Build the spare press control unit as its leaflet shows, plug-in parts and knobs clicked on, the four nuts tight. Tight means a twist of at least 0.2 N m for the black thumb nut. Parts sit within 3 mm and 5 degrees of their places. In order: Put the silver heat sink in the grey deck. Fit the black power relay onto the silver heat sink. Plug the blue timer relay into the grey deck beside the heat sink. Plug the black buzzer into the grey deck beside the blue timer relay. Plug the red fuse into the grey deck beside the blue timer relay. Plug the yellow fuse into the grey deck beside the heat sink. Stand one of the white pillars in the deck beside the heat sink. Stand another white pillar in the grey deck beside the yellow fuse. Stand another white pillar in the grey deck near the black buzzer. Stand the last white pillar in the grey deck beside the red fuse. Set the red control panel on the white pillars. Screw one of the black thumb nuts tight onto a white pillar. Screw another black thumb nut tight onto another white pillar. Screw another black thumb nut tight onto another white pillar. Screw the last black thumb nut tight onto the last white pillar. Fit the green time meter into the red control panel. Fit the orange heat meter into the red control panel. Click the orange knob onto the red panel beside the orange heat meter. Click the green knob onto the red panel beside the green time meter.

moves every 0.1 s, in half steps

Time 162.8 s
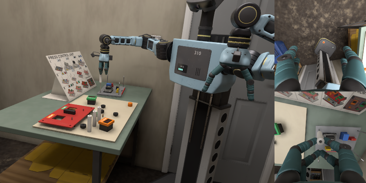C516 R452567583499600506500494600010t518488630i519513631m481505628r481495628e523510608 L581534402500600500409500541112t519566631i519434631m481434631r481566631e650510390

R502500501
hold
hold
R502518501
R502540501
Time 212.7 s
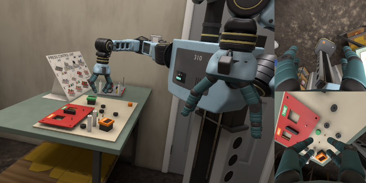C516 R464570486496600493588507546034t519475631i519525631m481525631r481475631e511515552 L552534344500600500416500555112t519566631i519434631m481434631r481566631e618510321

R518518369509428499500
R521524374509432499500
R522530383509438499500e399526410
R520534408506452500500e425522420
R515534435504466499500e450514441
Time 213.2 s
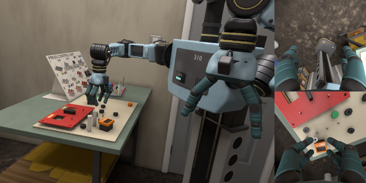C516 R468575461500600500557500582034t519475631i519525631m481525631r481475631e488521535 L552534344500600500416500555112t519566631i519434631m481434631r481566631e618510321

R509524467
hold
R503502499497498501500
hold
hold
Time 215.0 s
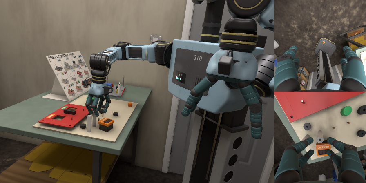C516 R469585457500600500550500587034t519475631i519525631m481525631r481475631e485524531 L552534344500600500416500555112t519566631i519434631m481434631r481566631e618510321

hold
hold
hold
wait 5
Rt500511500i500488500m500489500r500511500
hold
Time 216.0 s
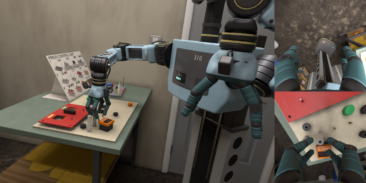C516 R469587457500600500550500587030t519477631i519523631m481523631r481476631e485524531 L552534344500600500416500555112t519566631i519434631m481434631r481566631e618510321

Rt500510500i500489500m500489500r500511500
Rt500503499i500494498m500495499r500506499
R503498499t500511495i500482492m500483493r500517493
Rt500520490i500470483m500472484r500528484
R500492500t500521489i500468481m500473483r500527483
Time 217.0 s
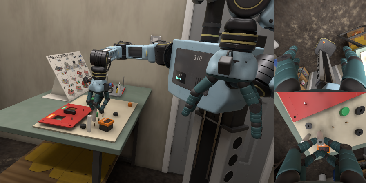C516 R468579457500600500550500587010t519487629i519514630m481505627r481495627e485522531 L552534344500600500416500555112t519566631i519434631m481434631r481566631e618510321

R502414501
R501426503i500470483
R502448501m500481488r500519488
hold
R502490501
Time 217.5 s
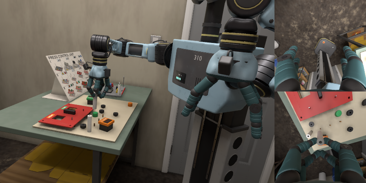C516 R469565456500600500550500587010t519487629i519514630m481505627r481495627e484519531 L552534344500600500416500555112t519566631i519434631m481434631r481566631e618510321

hold
hold
B499499500
B495495502
B488487507
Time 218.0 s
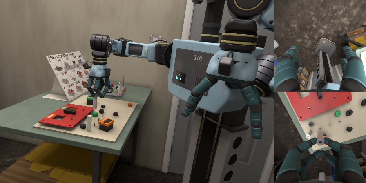C516 R469565457500600500549500587010t519487629i519514630m481505627r481495627e485519532 L553534345500600500416500554112t519566631i519434631m481434631r481566631e619510322

B479477512
B470468516
B463460518
B458455521
B456452523
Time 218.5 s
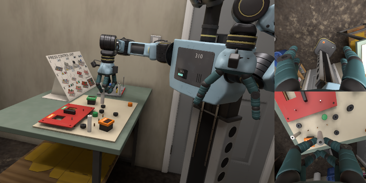C516 R475565476500600500544500590010t519487629i519514630m481505627r481495627e486519549 L566534369500600500413500549112t519566631i519434631m481434631r481566631e631510347

Rt500518492m500481489r500519489 B455452523
B457453522
B460457521
B466463518
Ri500471484m500482489r500518489 B472471514
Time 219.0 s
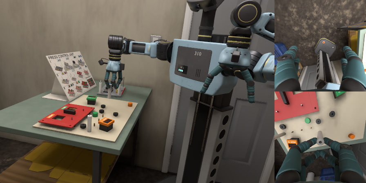C516 R480565497500600500537500593010t519487630i519514630m481505627r481495627e485519571 L578534398500600500409500543112t519566631i519434631m481434631r481566631e646510381

B481479510
B490489505
hold
Rt500517493i500472485m500483490r500517490
hold
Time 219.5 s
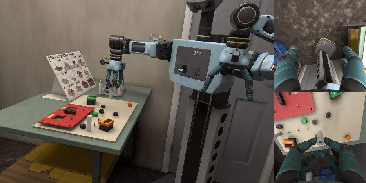C516 R480565500500600500536500593010t519487630i519514630m481505627r481494627e485519576 L580534402500600500409500541112t519566631i519434631m481434631r481566631e649510390

hold
Ri500473485
Rt500516493i500474486m500484491r500516491
Rm500485491r500515491
hold
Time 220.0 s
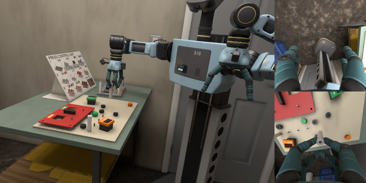C516 R480565501500600500536500593010t519487630i519514630m481505627r481494627e485519576 L580534402500600500409500541112t519566631i519434631m481434631r481566631e649510390

hold
hold
R494492523500508500500t500515493i500475487m500485492r500515492
R484486547500516500500t500522488i500466478m500476484r500524484
R473476582500526500500t500524487i500463475m500473481r500527481
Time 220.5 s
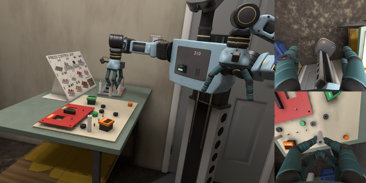C516 R479563505500600500541500591010t519488630i519514630m481505627r481495627e486518579 L580534402500600500409500541112t519566631i519434631m481434631r481566631e649510390

R467470605500534500500t500525486i500462474m500473480r500528480
R466468621500540500500m500473480
R466468628500542500500
R467470632500544500500
R471472634502546501500
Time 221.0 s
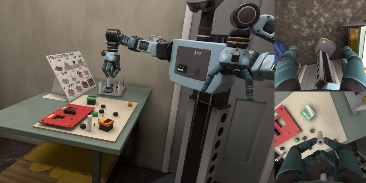C516 R472558528500600499563501578010t519488630i519514630m481505627r481495627e502515597 L580534403500600500409500541112t519566631i519434631m481434631r481566631e649510390

R474476637503548499500
R478480636503548499500e588498552
R482482637501548498500e587500543
R486486639502550501500e585504537
R491490640502550501500
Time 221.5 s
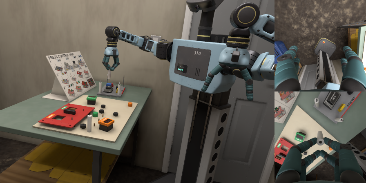C516 R467553559500600499588500548010t519488630i519514630m481505627r481495627e521514609 L580534403500600500409500541112t519566631i519434631m481434631r481566631e649510390

R496494640502552501500
R502498640503552499500
R507500639503554499500e571480513
R513502639503554499500e571474509
R517502640502554501500e566478505
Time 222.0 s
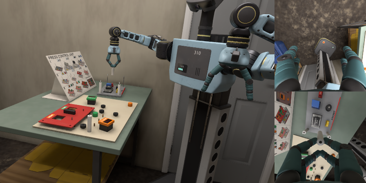C516 R467553589501600498599499511010t519488630i519514630m481505627r481495627e537512612 L580534403500600500409500541112t519566631i519434631m481434631r481566631e649509390

R524504638502554501500e560492503
R529504636502554501500e548496501
R538508635503556499500e544496500
R542512634503556499500e540496499
R546516629503554499500e534500499
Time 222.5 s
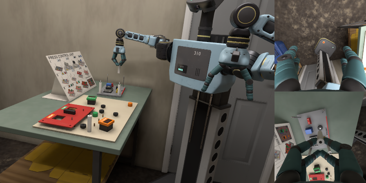C516 R474555617500600498596499472010t519488630i519514630m481505627r481495627e548511613 L580534403500600500409500541112t519566631i519434631m481434631r481566631e649510390

R547522619503550499500e532504498
R538528588503538499500
R527534558503526499500
R514526528
hold
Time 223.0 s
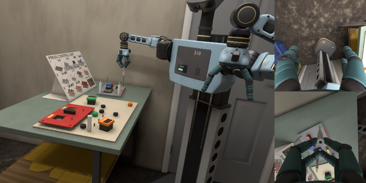C516 R480560632501600498587498451010t519488630i519514630m481505627r481495627e553512612 L580534403500600500409500541112t519566631i519434631m481434631r481566631e649510390

hold
hold
R503504505
R505510510499500497500
R503514509
R503514505
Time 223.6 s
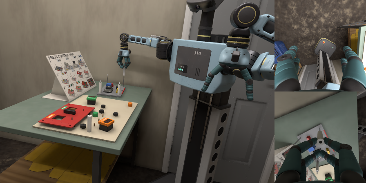C516 R481562634502600498587498451010t519488630i519514630m481505627r481495627e553512612 L580534403500600500409500541112t519566631i519434631m481434631r481566631e649510390

R502514501
R503514499
R501512498
R501512498
R500512500t500524487i500461473
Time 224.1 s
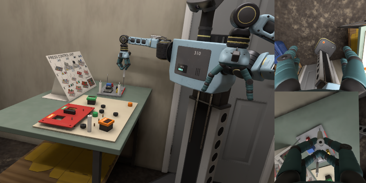C516 R481565634502600498587497451010t519488630i519514630m481505627r481495627e553513613 L580534403500600500409500541112t519566631i519434631m481434631r481566631e649510390

R502512501
R502508501
hold
R500502500
hold
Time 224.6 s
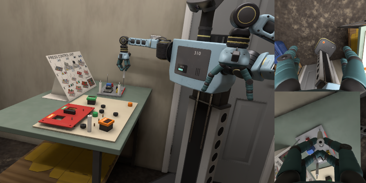C516 R481567634502600498587497451010t519488630i519513630m481505627r481495627e553513613 L580534403500600500409500541112t519566631i519434631m481434631r481566631e649510390

hold
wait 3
R501500496
hold
hold
R502498501
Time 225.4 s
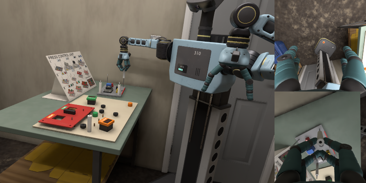C516 R481567634502600498587497451010t519488630i519513630m481505627r481495627e553513613 L580534403500600500409500541112t519566631i519434631m481434631r481566631e649510390

R502498501
hold
R501502498
R501518498
R501538498
R502556501e502522501
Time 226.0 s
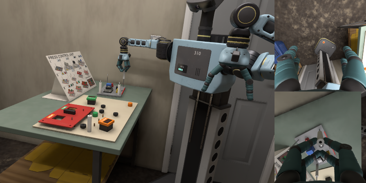C516 R481570634502600498587497451010t519488630i519513630m481505627r481495627e553513613 L580534403500600500409500541112t519566631i519434631m481434631r481566631e649510390

R502564501
R500566500
R501564498
R501552498
R503538499
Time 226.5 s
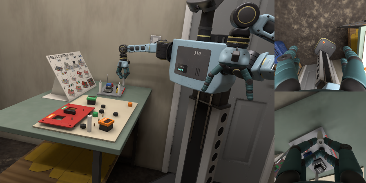C516 R481584634502600498587497451010t519488630i519513630m481505627r481495627e552518613 L580534403500600500409500541112t519566631i519434631m481434631r481566631e649510390

R502520501
R502508501
hold
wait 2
Rt500513494i500478489m500485491r500515491
Rt500499500i500499500m500501500r500501500
